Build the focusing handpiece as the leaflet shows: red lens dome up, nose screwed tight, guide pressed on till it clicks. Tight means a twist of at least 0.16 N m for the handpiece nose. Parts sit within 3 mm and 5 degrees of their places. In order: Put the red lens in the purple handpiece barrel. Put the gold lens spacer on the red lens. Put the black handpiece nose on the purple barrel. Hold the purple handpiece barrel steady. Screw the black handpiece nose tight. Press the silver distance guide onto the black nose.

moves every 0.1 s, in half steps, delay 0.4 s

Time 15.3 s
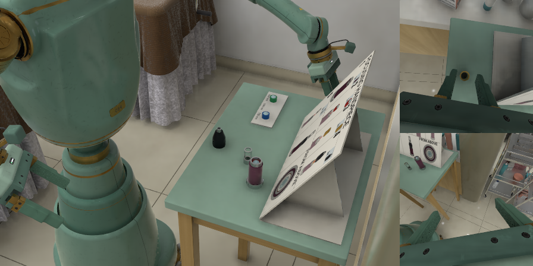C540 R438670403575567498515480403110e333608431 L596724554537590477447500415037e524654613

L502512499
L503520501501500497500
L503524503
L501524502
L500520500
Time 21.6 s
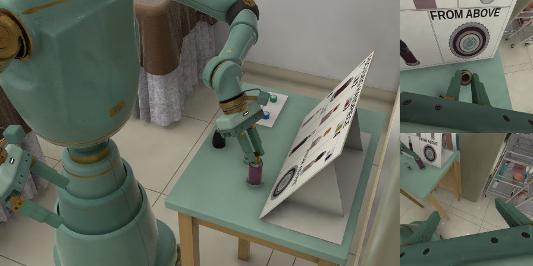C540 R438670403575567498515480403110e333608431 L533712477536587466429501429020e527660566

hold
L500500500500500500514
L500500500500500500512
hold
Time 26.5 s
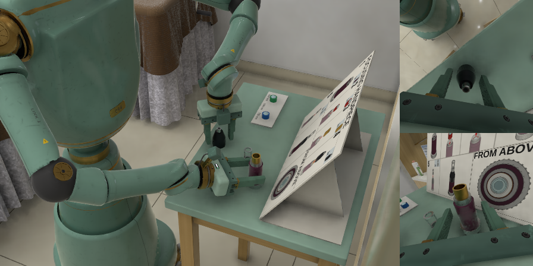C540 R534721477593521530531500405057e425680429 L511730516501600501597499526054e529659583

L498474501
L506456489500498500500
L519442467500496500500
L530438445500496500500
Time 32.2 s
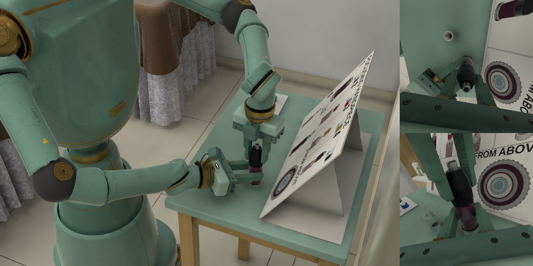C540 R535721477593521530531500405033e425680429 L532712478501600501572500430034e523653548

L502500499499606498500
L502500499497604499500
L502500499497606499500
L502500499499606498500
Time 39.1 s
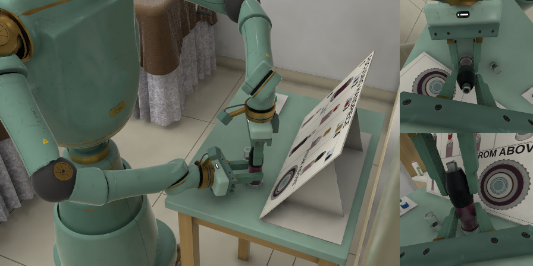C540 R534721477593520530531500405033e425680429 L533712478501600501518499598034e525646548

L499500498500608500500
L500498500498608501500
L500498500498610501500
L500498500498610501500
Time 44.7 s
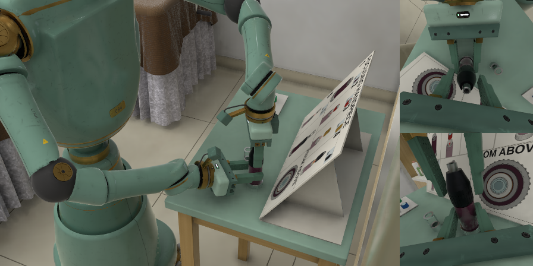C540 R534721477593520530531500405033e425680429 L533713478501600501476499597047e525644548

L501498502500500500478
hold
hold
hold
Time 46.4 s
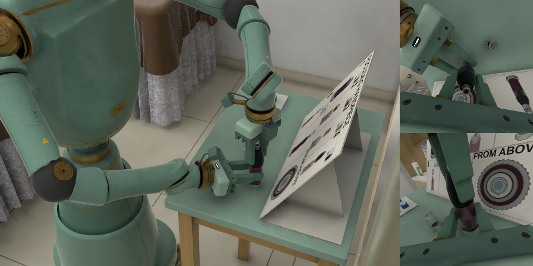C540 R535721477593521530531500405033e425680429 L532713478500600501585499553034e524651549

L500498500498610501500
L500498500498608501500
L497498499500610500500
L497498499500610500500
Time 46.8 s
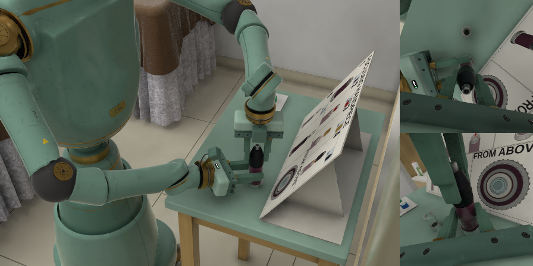C540 R535721477593520530531500405033e425680429 L533713478501600501596500472034e523654549

L498498501498608501500
L500498500498608501500
L500498500500608500500e497504499
L500498500499608498500
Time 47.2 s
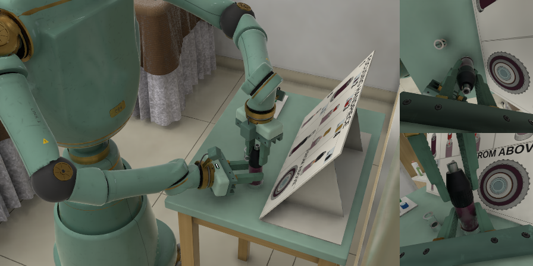C540 R535721477593520530531500405033e425680429 L533713478501600501544501410034e522657548

L500498500497610499500
L500498500498610501500
L500498500499610498500
L500498500499610498500
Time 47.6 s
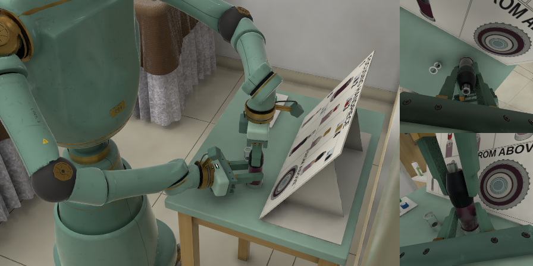C540 R534721477593520530531500405033e425680429 L532713478500600501464501407034e521659548

L500498500500608500500
L500498500498598501500
L500498500498558501500
L500498500500520500500
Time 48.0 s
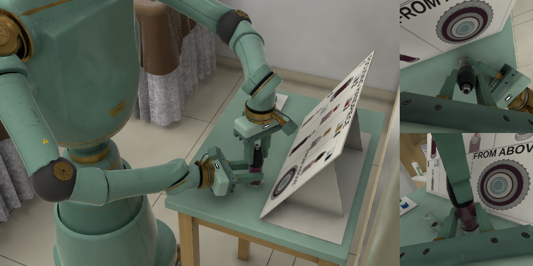C540 R535721477593520530531500405033e425680429 L532713478501600501407501464034e520662548

hold
hold
L501498502498500501514
L501498502498500501512
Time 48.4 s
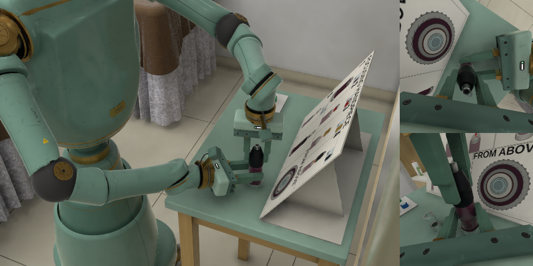C540 R535721477593521530531500405033e425680429 L532713478500600501402500520034e519663548

L500498500500498500500
hold
L498500501500490500500
L498500501500450500500
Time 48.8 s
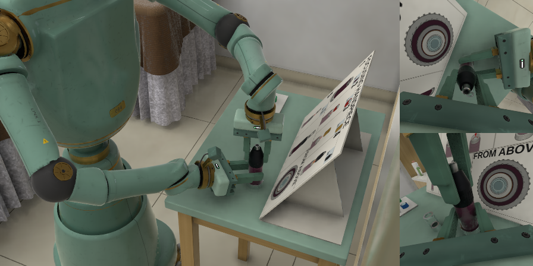C540 R535721477593520530531500405033e425680429 L533713478500600501402500521048e519663548

L498500501500410500500
L501498502500392500500
L501498502500390500500
L498498501500390500500
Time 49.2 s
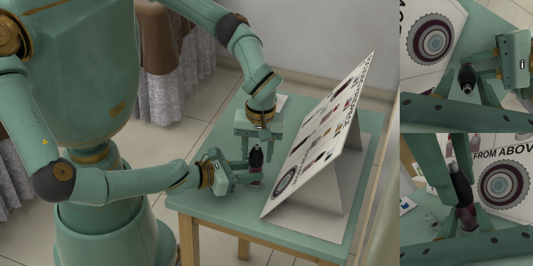C540 R534721477593520530531500405033e425680429 L532713478500600501401500513046e519663548

L498500501501390502500
L498500501501390502500
L500498500500392500500
L498498501500392500500
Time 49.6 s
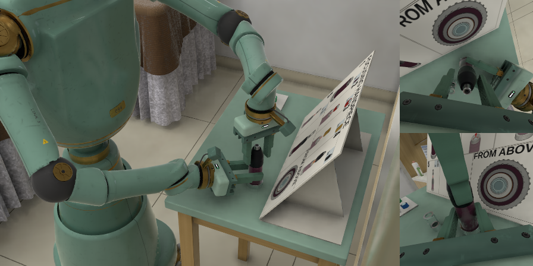C540 R534721477593520530531500405033e425680429 L533713478501600501422501437046e521660549

L498498501501390502500
L500498500501390502500
L501500502502392499500
L498500501502392499500
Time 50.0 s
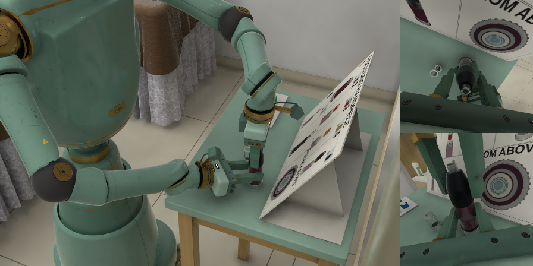C540 R534721477593520530531500405033e425680429 L533713478501600500494500400046e522658549

L498498501500392500500
L498498501500390500500
L501498502501392502500
L500500500501390502500
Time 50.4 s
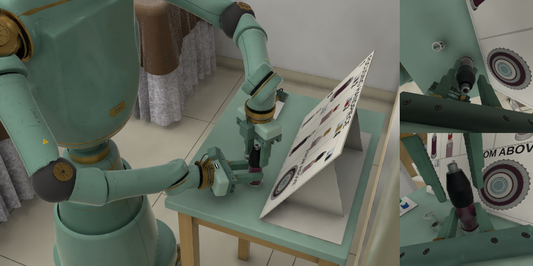C540 R534721477593520530531500405033e425680429 L533713478501600501570500429046e523655549

L498500501500392500500
L498498501500392500500
L498498501500392500500
L500500500500392500500
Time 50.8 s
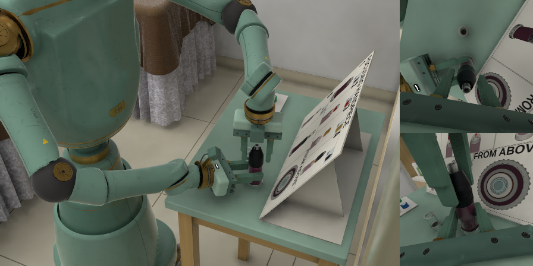C540 R534721477593520530531500405033e425680429 L533713478501600501600499504046e524652548

L498500501500392500500
L498498501500392500500
L498498501500392500500
L498500501500390500500
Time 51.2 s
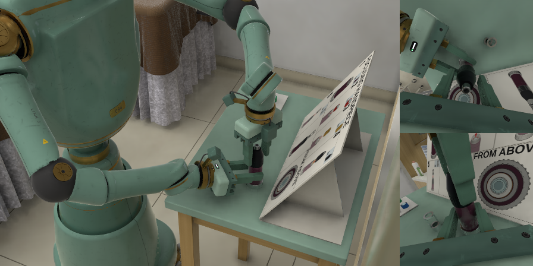C540 R534721477593520530531500405033e425680429 L532713478501600501564499577046e524648548

L501500502500402500500
L501498502500442500500
L500498500498482501500
hold
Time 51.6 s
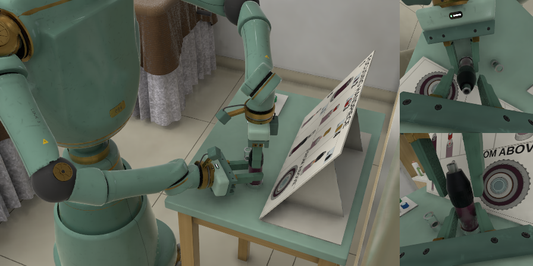C540 R534721477593520530531500405033e425680429 L532713478501600501487499599046e525645548

L498500501500500500478
hold
hold
hold
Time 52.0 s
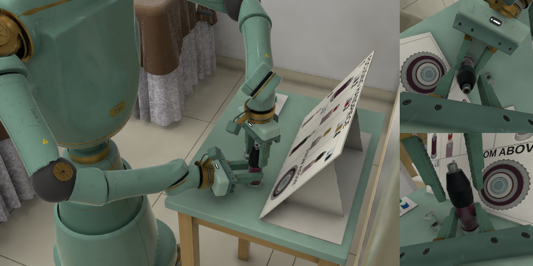C540 R534721477593520530531500405033e425680429 L533713478501600500452500588046e525643548

L500498500500510500500
L500498500500548500500
L500498500500584500500
L500498500500598500500
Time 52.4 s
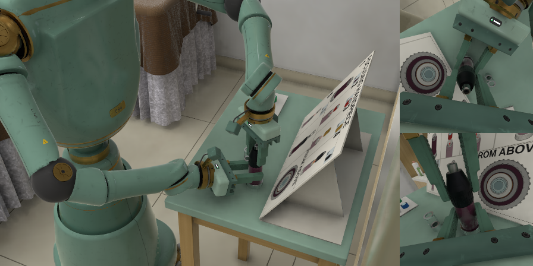C540 R534721477593520530531500405033e425680429 L532713478501600501452500588034e525643548

L500498500500598500500
L500498500500598500500
L500498500500600500500
L500498500497600499500
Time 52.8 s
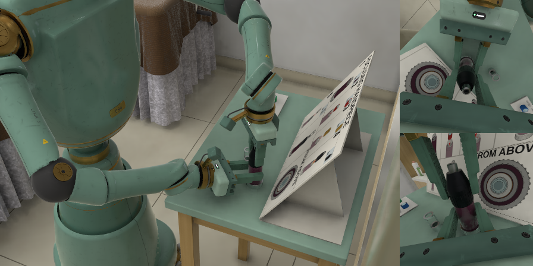C540 R534721477593520530531500405033e425680429 L532713478500600501494499600034e525646548

L500498500497602499500
L500498500500600500500
L499498498500600500500
L499498498498600501500
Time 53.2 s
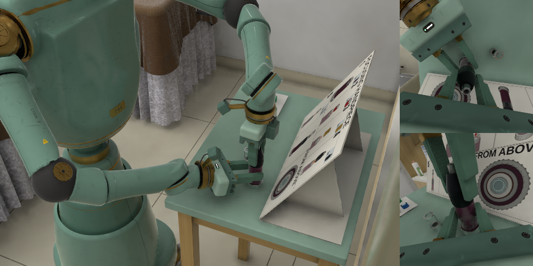C540 R535721477593520530531500405033e425680429 L532713478500600501564499577034e524650549

L500498500498598501500
L500498500497600499500
L500498500497600499500
L499498498500600500500
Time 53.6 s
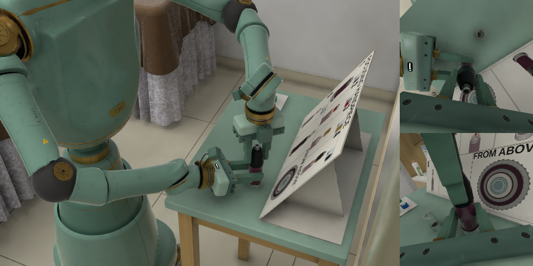C540 R535721477593520530531500405033e425680429 L533713478500600501599499511034e523653549

L499498498500602500500
L500498500498600501500
L500498500498598501500e499504503
L500498500497600499500
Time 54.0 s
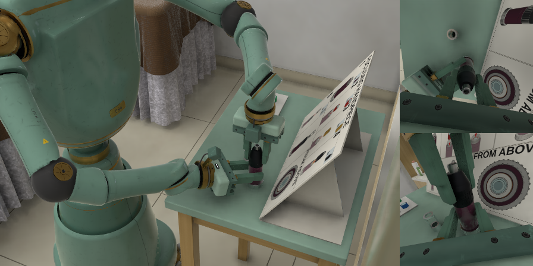C540 R535721477593521530531500405033e425680429 L533713478501600501580500440034e522656549

L500498500499602498500
L500498500500600500500
L500498500498594501500
L500498500497578499500
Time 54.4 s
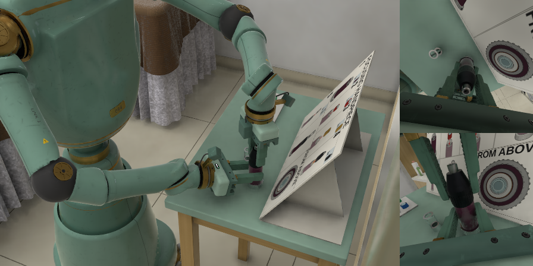C540 R535721477593521530531500405033e425680429 L533713478500600501516501401034e522658549

L500498500499560498500
L500498500500552500500
L500498500500554500500
L498498501500556500500
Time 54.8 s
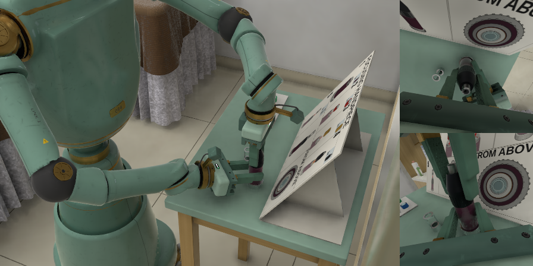C540 R535721477593521530531500405033e425680429 L532713478500600501446501416034e521660549

L498498501500550500500
L498498501500532500500
hold
hold
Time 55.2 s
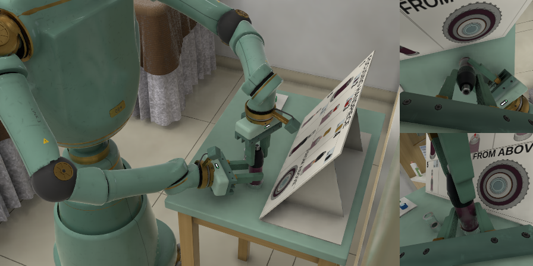C540 R535721477594520529530500404033e425680429 L533713478501600501417501444035e520661548

hold
hold
hold
L499498503
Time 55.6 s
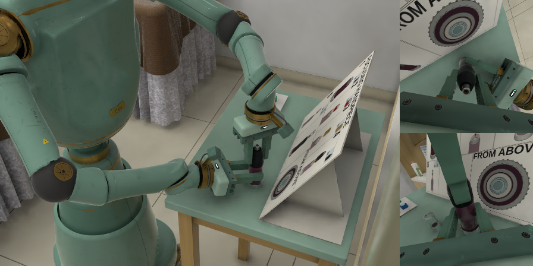C540 R535721477593520529530500405033e425680429 L532713478501600501409501460034e520661548

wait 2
R498500501501498502524 L499498503500502500516
hold
R500496500
L500498500
R497496499 L500494500
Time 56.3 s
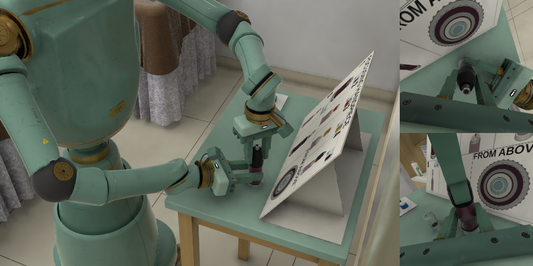C540 R534721477593520530530500405039e425680429 L532713478501600501409501460037e520661549

R483488494 L498480501
R466476490 L498462501500500500488
R454460486 L498442501
R443448482 L499438507497496497500
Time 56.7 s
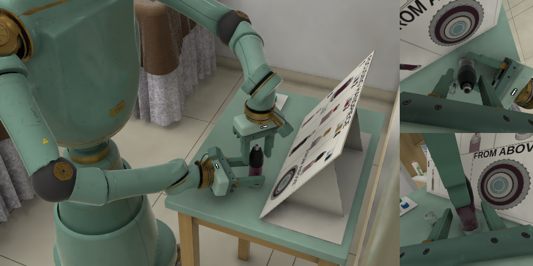C540 R534721477593521530531500405057e425680429 L533713478501600501408501460050e520661549

R429458479 L493466531485484489500
R424470477 L487502559472474483500
R441480483 L481532581467470481500
R464488491 L481550587467470481500
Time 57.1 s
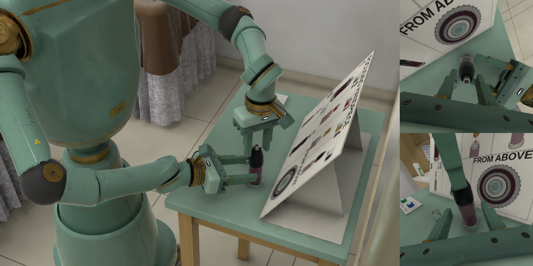C540 R526715474593521530531500405057e419672419 L532703478501600500408501460038e523656550

R484494498 L488562567473476485500
R496498500 L495564541481484490500
L501550514490490496500
L504532500
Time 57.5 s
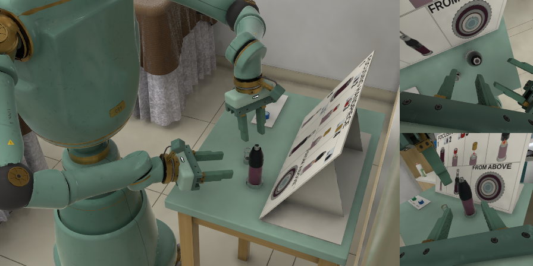C540 R512709470593521530531500405057e408668413 L529705491516597481418502443038e526665576

L503514497
L500504500
hold
hold
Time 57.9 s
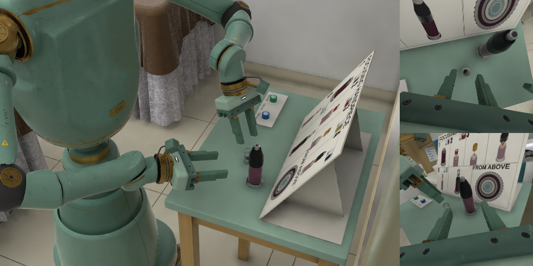C540 R511709470593521531531500405057e407668413 L529717499525592471425500434038e522673586

L502510495
L504522490501500497500
L504538490
L504546494
L501542497
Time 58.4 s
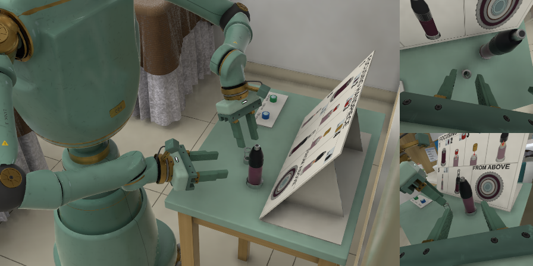C540 R511709470593521531531500405057e407668413 L529718498525592471425500434038e522674586

L500534500
L500524500
L498516501
L499508503
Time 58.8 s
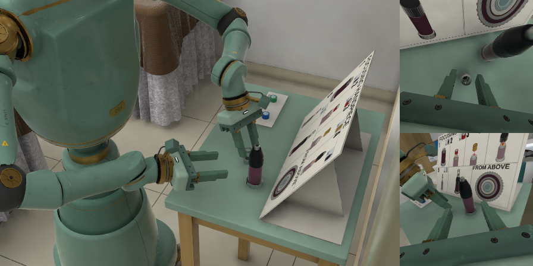C540 R511709470593521531531500405057e407668413 L530727497526592472425501434038e520677584

hold
hold
L500498500500500500472
hold
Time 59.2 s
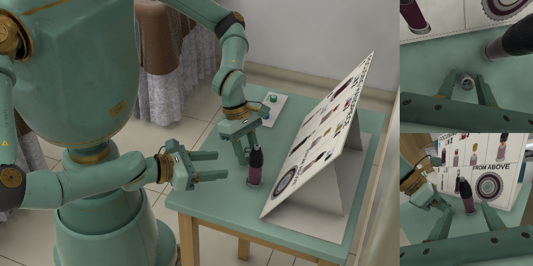C540 R511709470593521531531500405057e407668413 L530732497526592472425501434038e518679584

hold
hold
L500496500
L498480501
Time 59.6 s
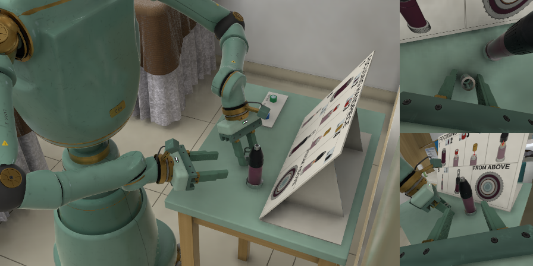C540 R511709470593521531531500405057e407668413 L530732497526592472425501434020e518679584

L499458498
L499430487502502499500
L499410477502504499500
L499400466502506499500
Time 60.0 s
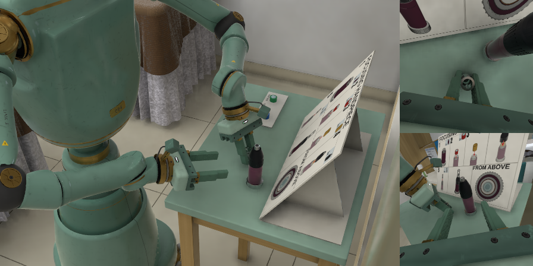C540 R511709470593521531531500405057e407668413 L530731497526592472425501434019e519678584

L500400461500506500500
L500408457500504500500
L499426455501504502500
L499458460e501482454
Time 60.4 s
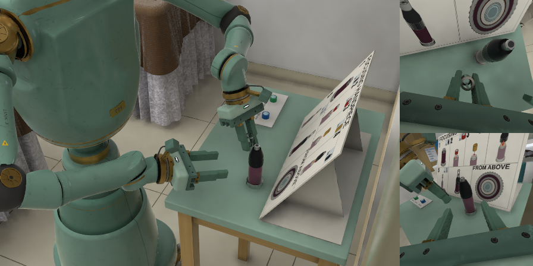C540 R511709470593521531531500405057e407668413 L530713492526592471423502436019e524671579

L500488468
L501500482
hold
hold
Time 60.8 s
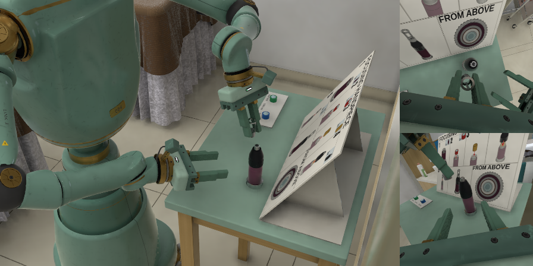C540 R511709470593521531531500405057e407668413 L530697482524593471421501438019e526662568

hold
hold
L501500497
L504500494
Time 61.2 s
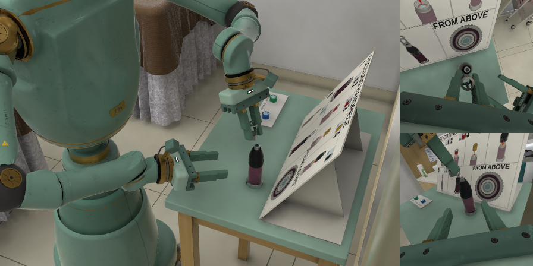C540 R511709470593521531531500405057e407668413 L531697480524593471421501438019e526663566

L505498491
L507498491
L507500491499500498500
L505500491
L505502491
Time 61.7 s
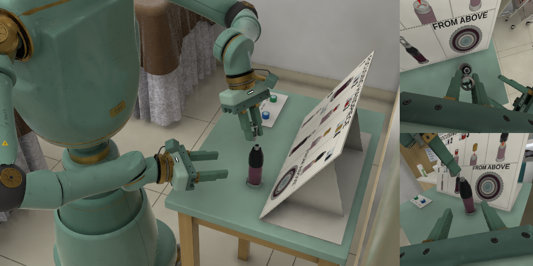C540 R511709470593521531531500405057e407668413 L531698479524593471421501438019e525663565

L504502494
L501506497
L500510500
L500510500
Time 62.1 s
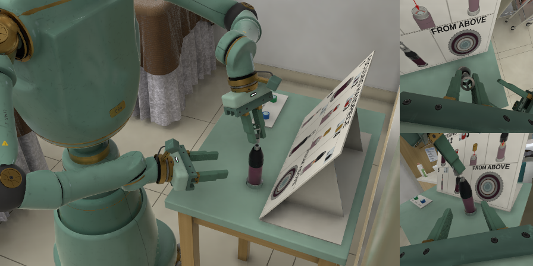C540 R511709470593521531531500405057e407668413 L533698477525592471421502438019e525663563

L500510500
L498510501
L498510501
L498510501
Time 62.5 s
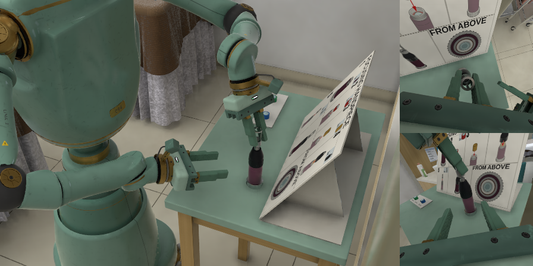C540 R511709470593521531531500405057e407668413 L533700476525592471421502438019e525664563

L498510501
L500510500
L500514500
L498518501
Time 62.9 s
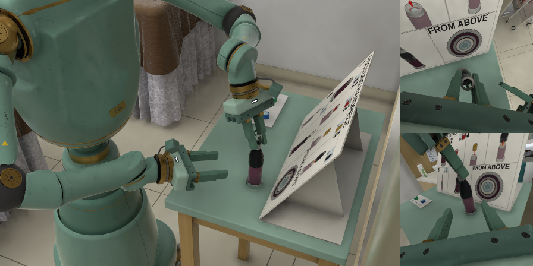C540 R511709470593521531531500405057e407668413 L533702476525592471421502438019e524665563

L500500500
hold
hold
hold
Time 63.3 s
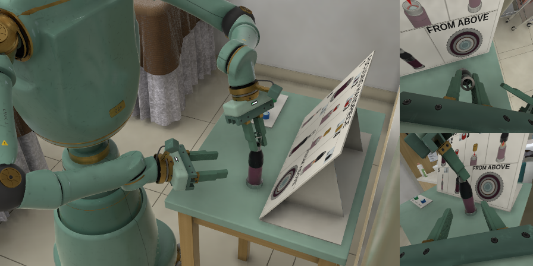C540 R511708470593521531531500405057e407668413 L533703476526592470421502438019e524666563

hold
hold
L499498503
L499494503
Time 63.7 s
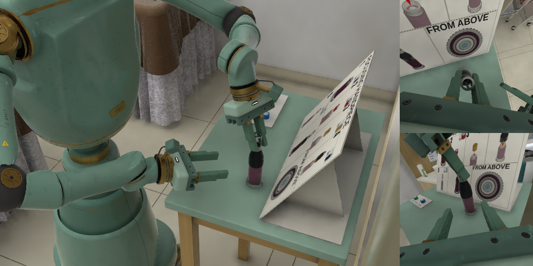C540 R511709470593521531531500405057e407668413 L533703476525592471421502438019e524665563

hold
hold
hold
L498498501
L498500501500500500515
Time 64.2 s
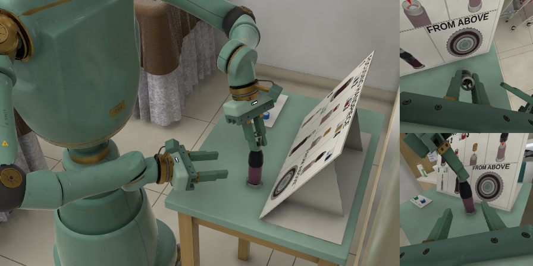C540 R511709470593521531531500405057e407668413 L533703476525592471421502438019e524665563

hold
hold
L500500500
L498498501
L494482507
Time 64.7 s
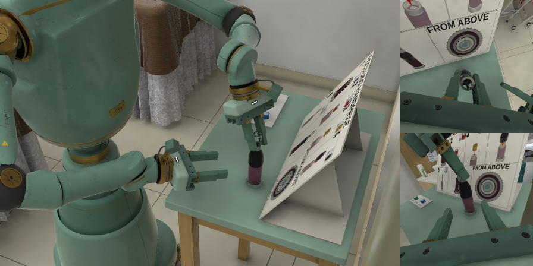C540 R511709470593521531531500405057e407668413 L533703476525592471421502438034e524665563

L490464513
L485448521
L478438530
L468438543
L461448552
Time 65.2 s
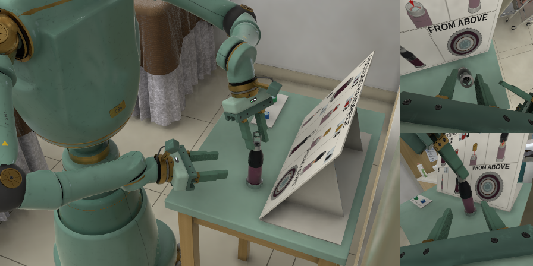C540 R511709470593521531531500405057e407668413 L532699477525592471421502438034e525663564

L466464544
L479476528
L490490513
hold
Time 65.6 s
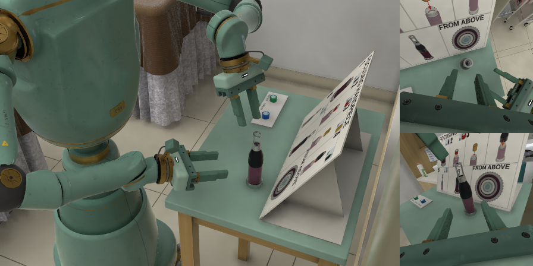C540 R511709470593521531531500405057e407668413 L526686486525592470421501438034e529655570

hold
hold
hold
hold
